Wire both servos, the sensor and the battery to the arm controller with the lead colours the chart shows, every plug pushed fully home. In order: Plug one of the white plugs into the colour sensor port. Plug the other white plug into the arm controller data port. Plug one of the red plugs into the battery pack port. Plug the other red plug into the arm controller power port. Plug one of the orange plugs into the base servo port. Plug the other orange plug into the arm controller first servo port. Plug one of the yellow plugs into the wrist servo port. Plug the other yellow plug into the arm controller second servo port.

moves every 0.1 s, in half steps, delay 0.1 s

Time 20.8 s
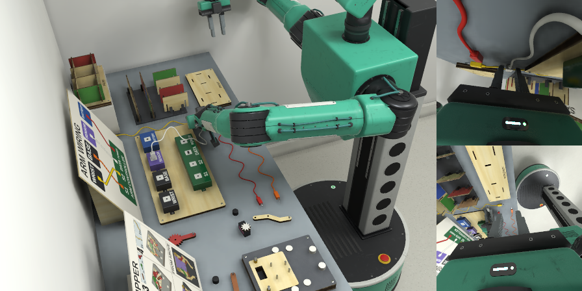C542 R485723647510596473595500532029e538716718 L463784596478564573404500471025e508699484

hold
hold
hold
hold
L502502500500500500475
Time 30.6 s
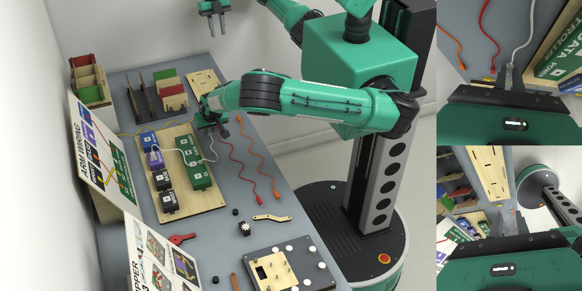C542 R485723647510596472595500532029e538717718 L474779573485588545405500469015e515674482

L502516498513500505500e495516493
Le496510497
hold
hold
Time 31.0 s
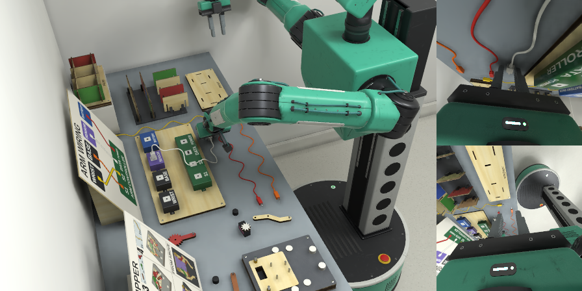C542 R485723647509596472595500532029e538717718 L474783573482582555405500468025e514677480

hold
hold
hold
hold
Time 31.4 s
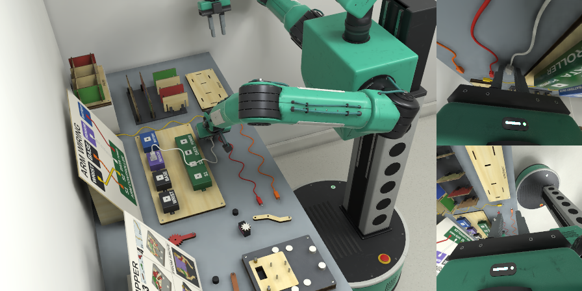C542 R485723647509596472595500532029e538717718 L474783573482582554405500468025e514677480

hold
hold
hold
L502498498506500501500e499506494
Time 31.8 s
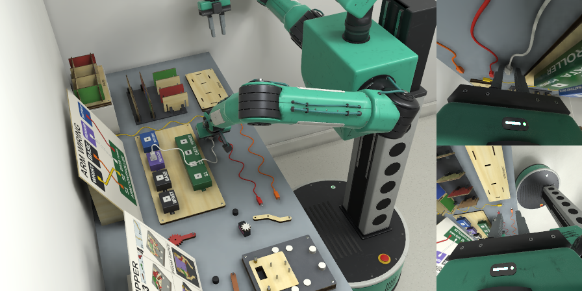C542 R485723647509596472595500532029e538717718 L474783573482582554405500468025e514677480

L502498498513500505500e500510488
L502498500519500506500
L502498500523500509500
L502498500525498509500
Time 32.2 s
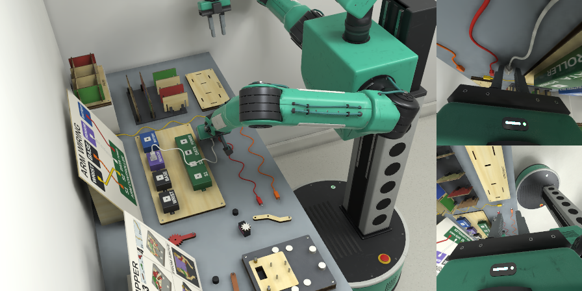C542 R485723647509596472595500532029e538717718 L474783573480577561405500468025e514679477

L502496502525498509500
L502498502519500506500
L502498500513500505500e503550458
hold
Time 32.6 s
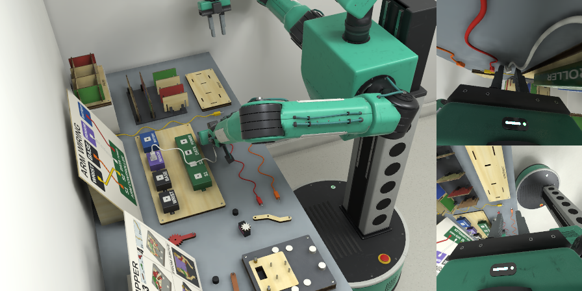C542 R485723647509596472595500532029e538717718 L473783574475564572405500468025e515686470

hold
hold
L502498500502500500492
hold
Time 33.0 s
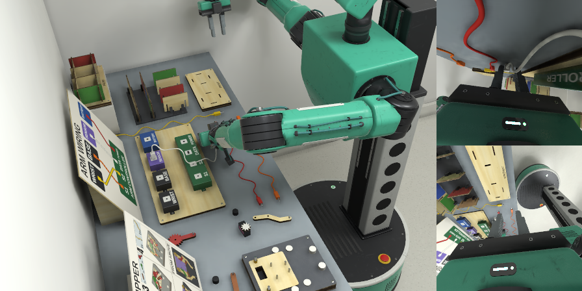C542 R485723647509596472595500532029e538717718 L474783574474562574405500468025e515689467

L500500498500500500500
L502502498
L504504501
L504506501
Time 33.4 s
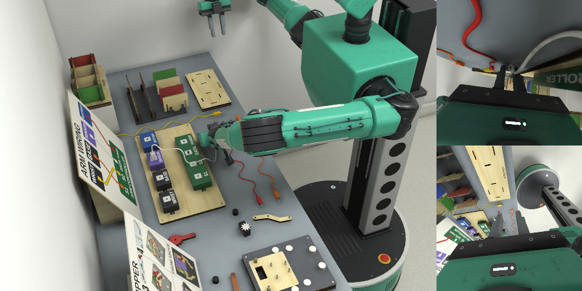C542 R485723647509596473595500532029e538717718 L473783574474562574405500468017e515690467

L502506498
hold
L502502498500500500483
hold
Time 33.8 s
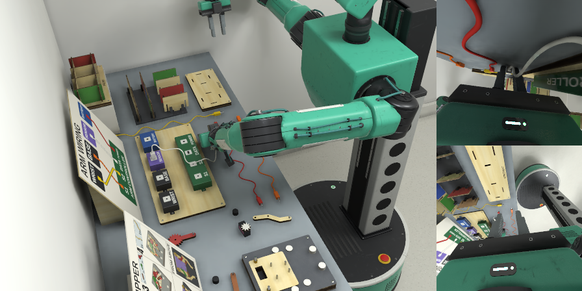C542 R485723647509596472595500532029e538717718 L473784574474561575405500468017e515691467

hold
hold
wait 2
L502496498
L502490498498502500500
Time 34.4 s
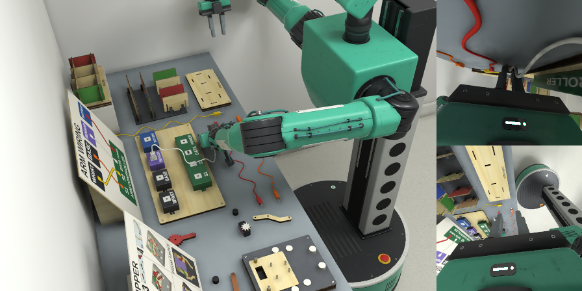C542 R485723647509596472595500532029e538717718 L473784574474561575405500468011e515692466

L501476496492508498500
L497466493486514497500
L493456493478522496500e506506481
L492452490475528495500e501502496
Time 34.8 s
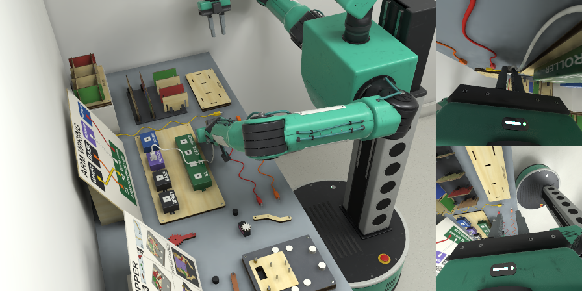C542 R485723647509596472595500532029e538717718 L473780573479566572404499473011e516691464

L490450488468532495500
L489452485464536497500
L487452483464538499500
L486454479463538501500
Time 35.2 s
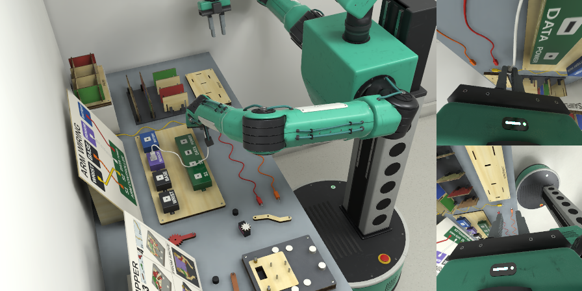C542 R485723647509596472595500532029e538717718 L470769570499583556400499499011e516688466

L485460474462538504500
L483466472462538506500
L481472472463538511500
L480474469465538513500e498462557
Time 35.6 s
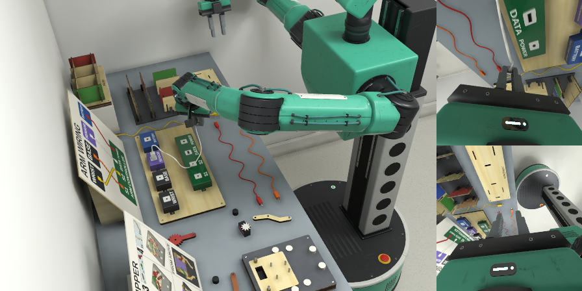C542 R485723647509596473595500532029e538717718 L466761565509595530404500527011e514681476

L482480468466536515500e502462551
L483486466466536517500e502468547
L483490466467538520500e506470540
L483492466469538522500e507470534
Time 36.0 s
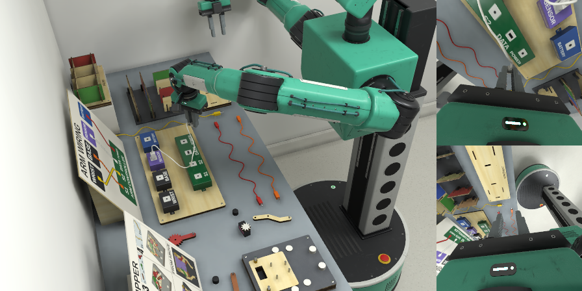C542 R485723647509596473595500532029e538717718 L461758558502600503415500553011e514673486

L485496466470538525500e508470528
L486500467472536527500e512468521
L488508469476536528500e513470517
L490514471478538528500
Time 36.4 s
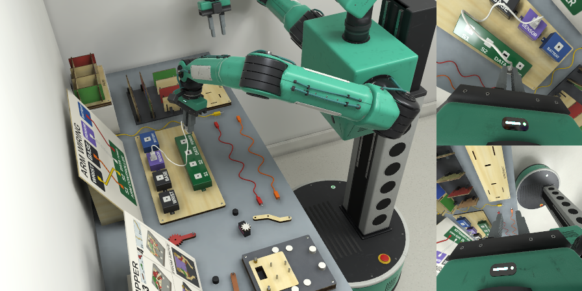C542 R485723647509596472595500532029e538717718 L458757551482597484433500574011e517666491

L493522474479538530500e508482510
L496528479481536533500e500500498
L501528486486532530500e494514489
L502526490488528526500e490524481
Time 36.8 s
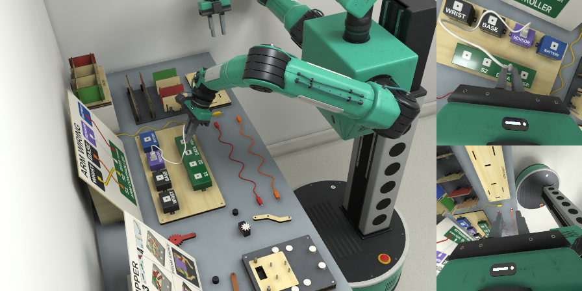C542 R485723647509596472595500532029e538717718 L456763547456587478456500590011e519662493

L501518494492522521500e490520488
L503512496495516515500
hold
hold
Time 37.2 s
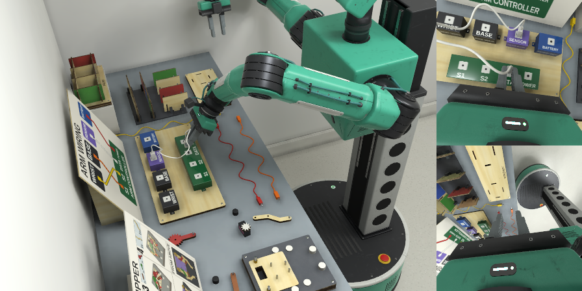C542 R485723647509596472595500532029e538716718 L456767546442579481469500595011e517665490

hold
hold
hold
L502498498500500502500
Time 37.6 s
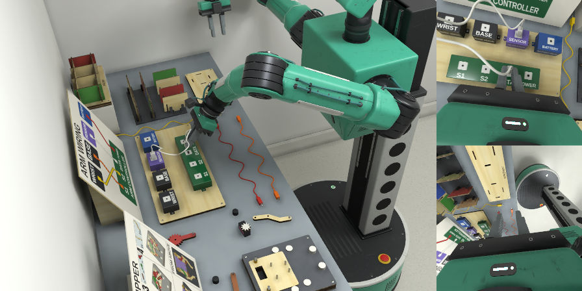C542 R485723647509596472595500532029e538717718 L456767546442579481469500595011e517665490

L502504498
L502514498
L502516498
L502514498
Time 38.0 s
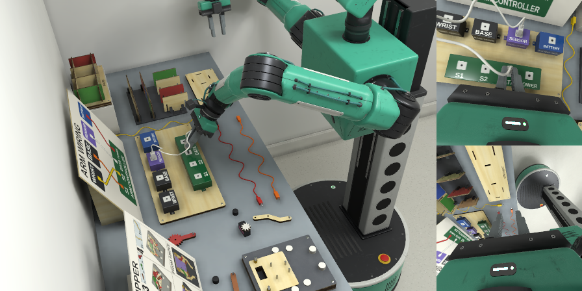C542 R485723647509596472595500532029e538717718 L456768546441579481469500595011e517666490

L504510501
L504510501e493518494
L502508498e492522488
L500508498e491526484
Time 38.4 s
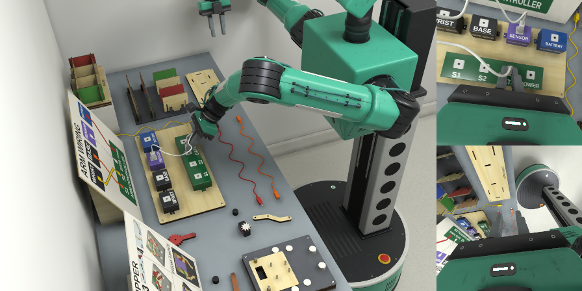C542 R485723647509596472595500532029e538717718 L456771546441579481469500595011e516668490

L500508498e492522488
Le495516495
hold
hold
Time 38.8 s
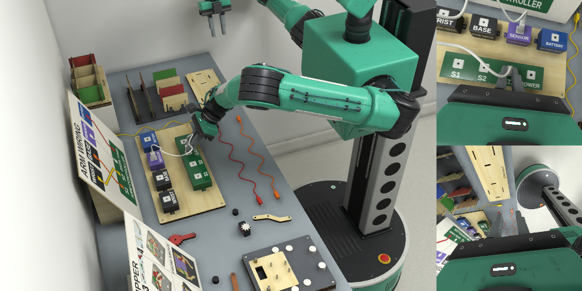C542 R485723647509596472595500532029e538717718 L456772546441578481469500595011e515672488

hold
L502512498
L502518498
L502522498
L502522498
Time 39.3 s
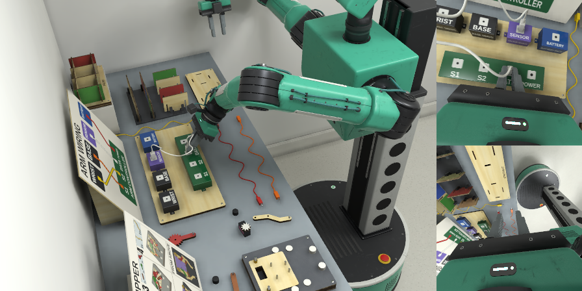C542 R485723647509596472595500532029e538717718 L456773546440578481469500595011e514672488

L502518498
L502516498
L502510498
L502502498
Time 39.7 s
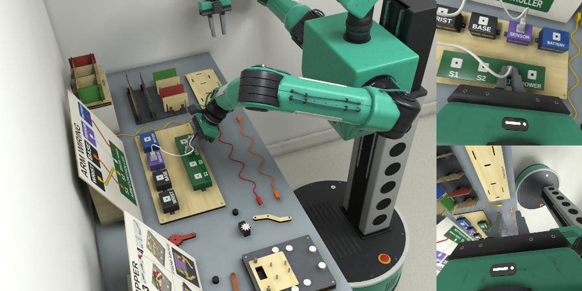C542 R485723647509596472595500532029e538717718 L456773546440577480469500595011e514673488

L502498498
hold
L502496498
hold
hold
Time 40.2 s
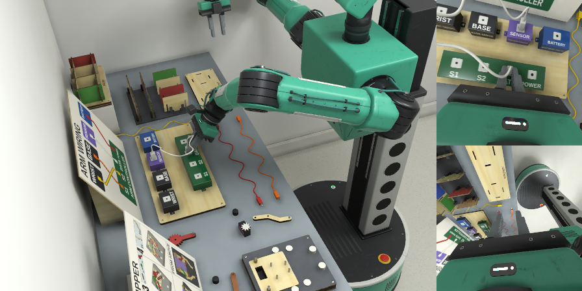C542 R485723647510596473595500532029e538717718 L456773546441579481469500595011e514673487

L502496498500500500514
hold
hold
hold
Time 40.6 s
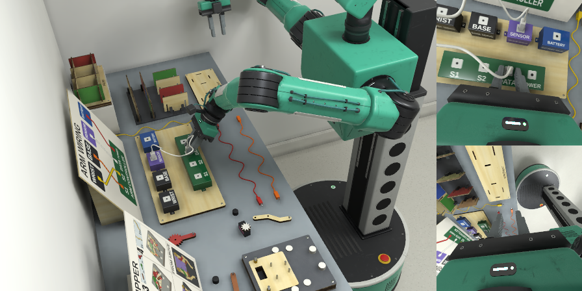C542 R485723647509596472595500532029e538717718 L456773546441579481469500595025e514673487

R504500489498500500492 L508492502
R508500473496500499500 L518478504e505482503
R510502451494500499500 L529460506e512470500
R514504431492500498500 L543444511500500498500e519458498
R519506410491500496500 L556432516501500494500e526450495
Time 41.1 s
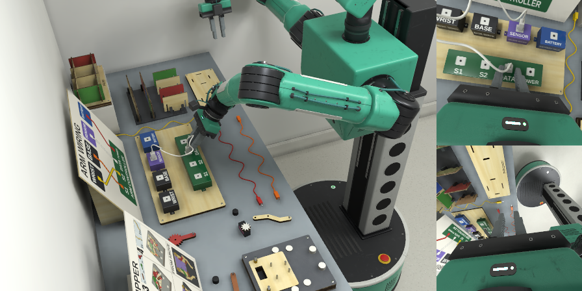C542 R486723643510595471595500532021e537715718 L458770546441579481469500595025e516669487

R520506392489500496500 L570420519502500492500e532442492
R521508380486500497500 L579420504504500493500e539442478
R522510376486500497500 L584424479504500491500
R524510376486500497500 L582432450502500488500
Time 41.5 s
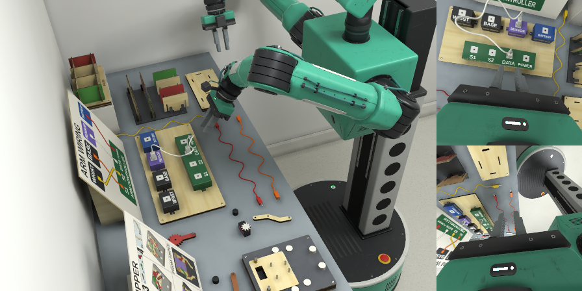C542 R490725620513592463595500532021e528706715 L473753550445582483470500595025e523657484

R524508376486500497500e437430458 L576440428502500488500
R521508378486500497500e436424452 L570448417504498489500
R521508378486502497500e431430441 L568450410504498491500
R523508378487502495500e424440431 L565454405502500490500
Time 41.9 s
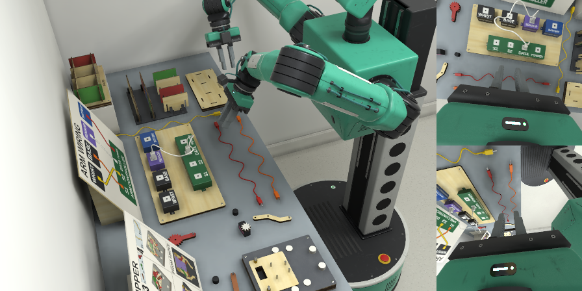C542 R494728594515588456595500532021e515690706 L489740537451586485470500595025e536648466

R523508378487500495500e422444421 L563458403502500488500
R521512378486500497500e424448411 L563462403502498488500
R521516378486500497500e426456403 L565466401502498488500
R520524382484500497500e429464398 L566470399502500488500
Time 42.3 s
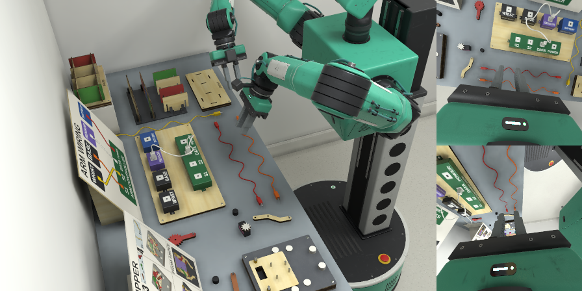C542 R498730572518584449595499532021e499678689 L501732520457589487470500595025e556647444

R520534384484500497500 L566476399502500488500
R521548390486500497500 L562480398502498490500e616552412
R520560396487500495500 L554484397502498490500e616564422
R517568399487502495500 L549488394502500488500e615576430
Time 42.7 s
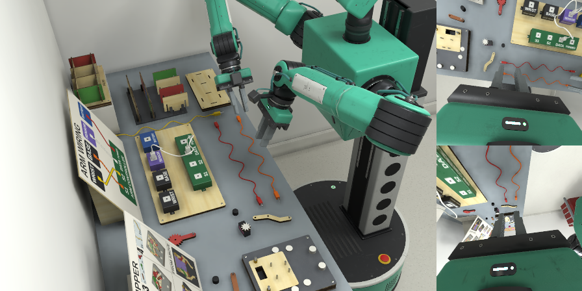C542 R503738544520578441595500532021e485671666 L516726496464593489469500595025e581655424

R516574405486502497500 L549494392502500488500e613588438
R517578410486500497500 L557496391502498490500e615598448
R516580411486500497500e466526377 L569498394502498488500e615608458
R515574419486500497500e462572406 L578498400502500488500e612614472
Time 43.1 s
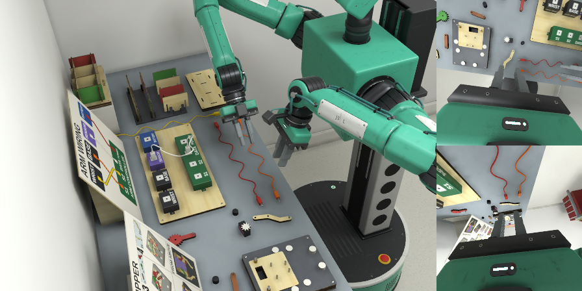C542 R506754523523572434595499532021e475672640 L527724474471595491469499595025e606673410

R512562431488500498500e460604445 L585500407502500488500
R506548450490502498500e473598464 L584498411500500488500
R503532466492502498500e484572478 L576498408500498490500
R502518480e493546486 L566498407502498490500
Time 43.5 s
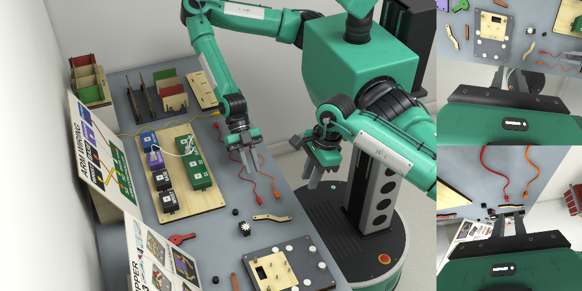C542 R509768508524566429595499532021e468688625 L544724453479598494470499595025e629699407

R502508490e495522493 L557498414502498490500
Re499508496 L547500430500500490500e534546515
L535500450500500492500e526522512
L523500470e517510508
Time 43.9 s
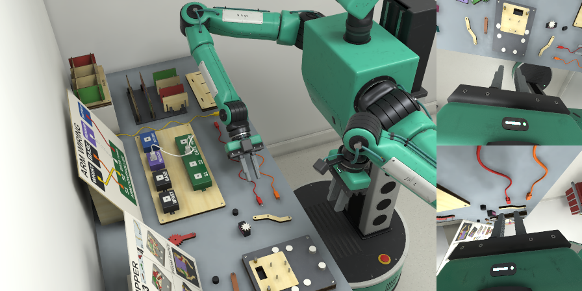C542 R510771505524565428595499532021e467695623 L557724435484599496469499595025e640717410

hold
hold
hold
hold
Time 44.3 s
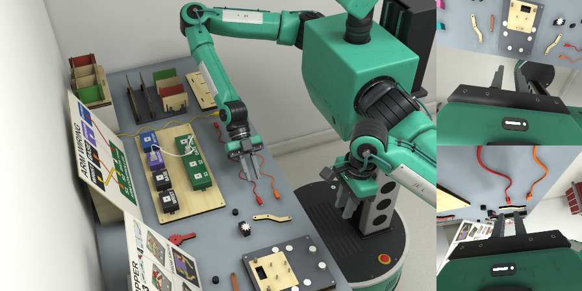C542 R509771505524565428595500532021e467695623 L559724431487599496469500595025e642719411

hold
hold
R501500504 L501498504
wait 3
R506504493
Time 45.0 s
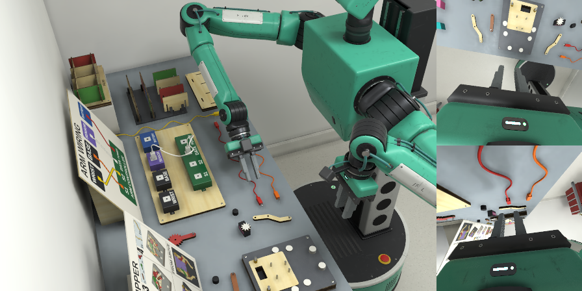C542 R509771505524565428595500532021e467695624 L559724432487599496469500595025e642718411

R510510482
R512518470498498500500
R514528464e496532460
R513538466e498544459
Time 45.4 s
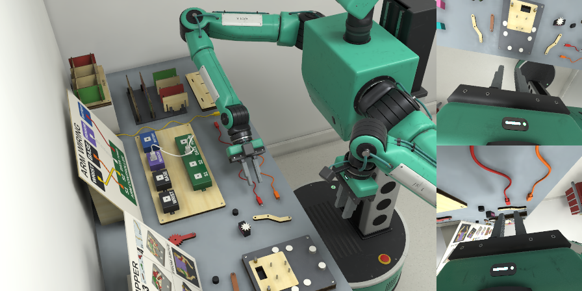C542 R511774501525564428595499532021e467699620 L559724432487599496469500595025e642718411

R510542473e498548469 L501498504
R507534487e500538482 Le496496499
R503520496500498502500e500524492
R502516500e498516498
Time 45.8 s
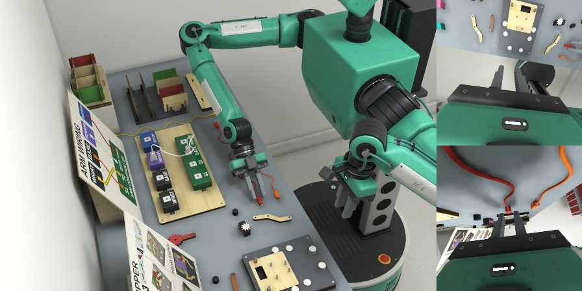C542 R513781495525564427595500533021e466708613 L559724432487599496469500595025e642717411

R500506500e501506494
R502506502e501504494
Re501502496
hold
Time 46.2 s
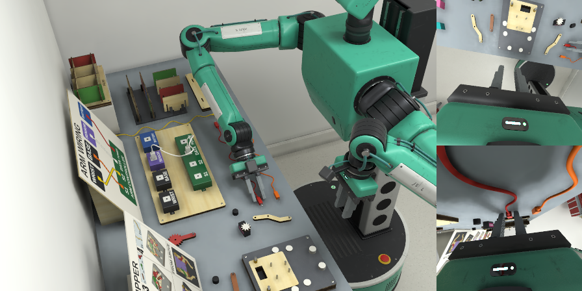C542 R513784495525564428594500533021e466710613 L559724432487599496469500595025e642718411

R502502502500500500479
hold
hold
hold
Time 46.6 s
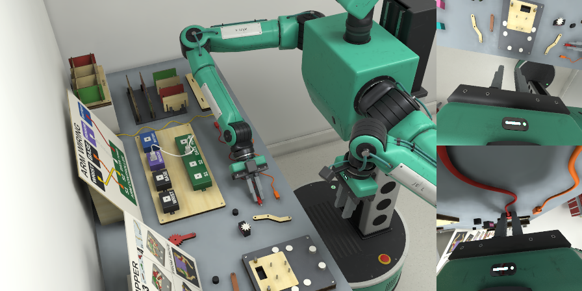C542 R513784495525564428594500533011e466711614 L559724432487599496469500595025e642718411

hold
hold
R501486506
R496466509e500442498
R487442514506498501500e509390486
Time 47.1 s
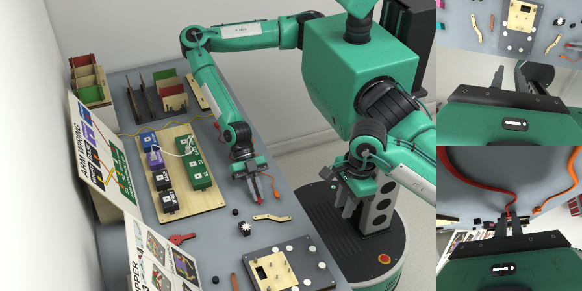C542 R513783495525564428594500533011e466710614 L559724432487599496469500595025e642718411

R482428517513496505500e517370485
R473420521519494508500e514412511
R468418528521492508500e507456534
R457422538525492509500e503476544
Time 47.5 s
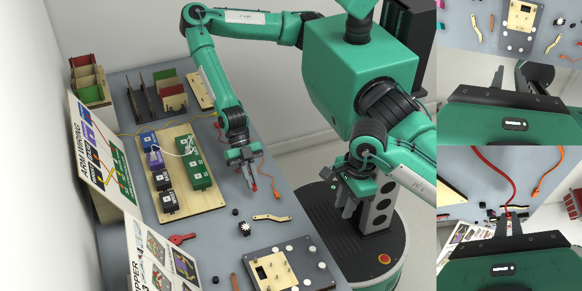C542 R508769498524571434594501535011e469689614 L560724432487599496469500595025e642718411

R443426549529490510500e506474540
R429434557532488513500e507472534
R420452563534488515500e509470524
R412470568535488517500e509472516
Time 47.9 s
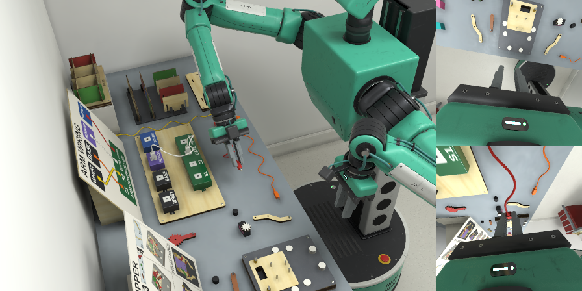C542 R496754507523584451591500542011e470682623 L559724432487599496469500595025e642718411

R410484569535488517500e509474508
R408488571535488519500e510472502
R408490571533488519500e510472500
R410490571532488521500
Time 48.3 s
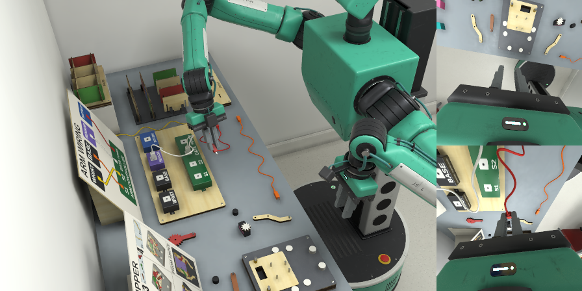C542 R480749520516595472587500549011e472676626 L559724432487599496469500595025e642718411

R410492571532490521500
R410492569532490523500
R408492569532488523500
R410494569532488525500
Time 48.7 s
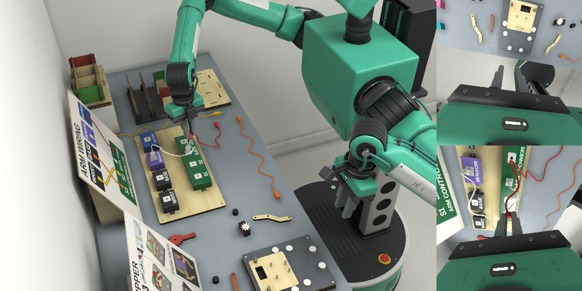C542 R459746536502600498582500558011e474671627 L559724432487599496469500595025e642718411

R412496570532490525500e509480488
R412502570531490527500e508484483
R414514568529488526500e501496484
R417532565529488526500e495508483
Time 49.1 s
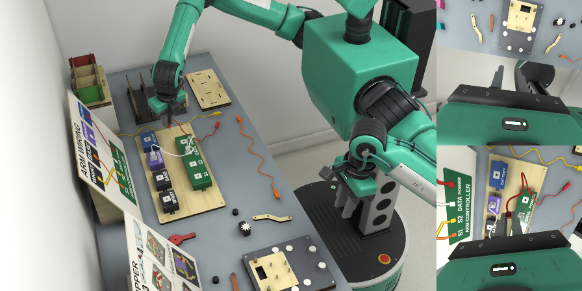C542 R440745550484597520577499564011e476667625 L559724432487599496469500595025e642718411

R424552560529488528500e487528485
R438564551527488528500e480546488
R455566538523488525500e475560491
R470558525518490522500e479556492
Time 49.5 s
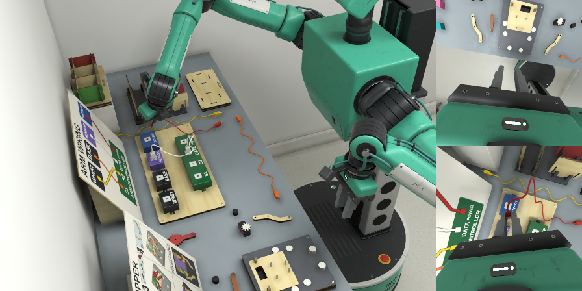C542 R424755561465586536571499571011e474672623 L559724432487599496469500595025e642718411

R483544515513494517500e485546493
R490528508508496510500e489538496
R495512505e491528502
Re495518505
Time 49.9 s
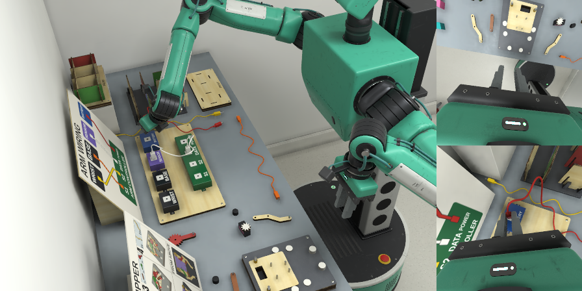C542 R419764565453577543567500574011e470681622 L559724432487599496469500595025e642718411

hold
hold
hold
R501510504
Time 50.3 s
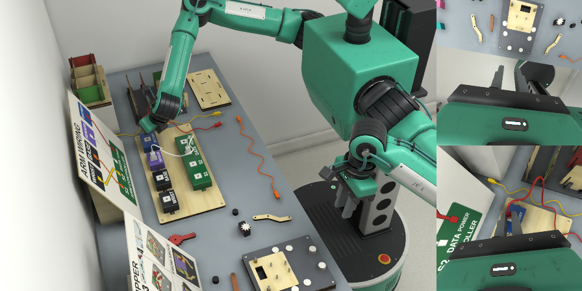C542 R419765565453577543567500574011e470683623 L559724432487599496469500595025e642718411

R499520506
R499522504
R500514502
R502510500
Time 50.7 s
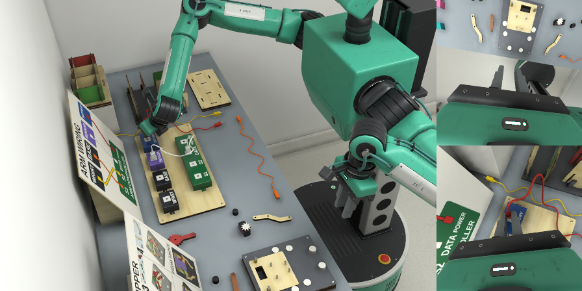C542 R419769565453577543567499574011e469685622 L559724432487599496469500595025e642718411

R502508502
R502508502
R502508502
R502508502
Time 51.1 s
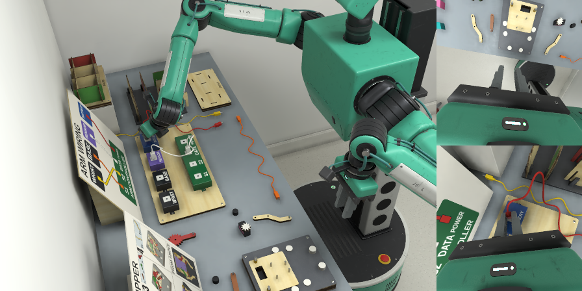C542 R419771565453577543567500574011e469686622 L559724432487599496469500595025e642718411

hold
hold
R502510502
R502518502
R502522502
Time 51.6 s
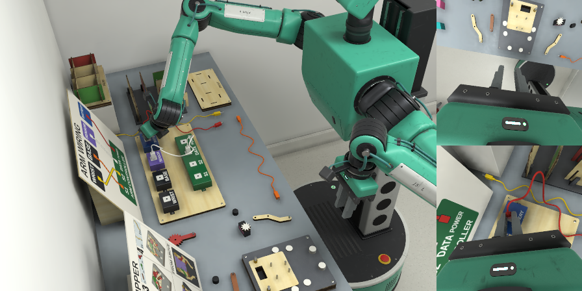C542 R419771565452577543567500574011e469687622 L559724432487599496469500595025e642718411

R502524502
R502520502
hold
R502510502
